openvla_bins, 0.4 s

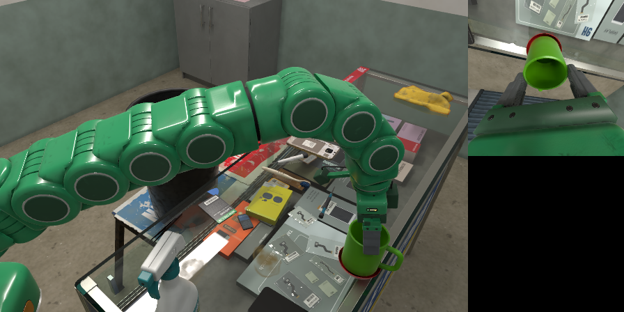R 272 150 731, 20 80 56, 23 -60 77, 78. Camera 1577, 0 -79 -62

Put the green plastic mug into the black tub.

123 109 115 128 129 129 196
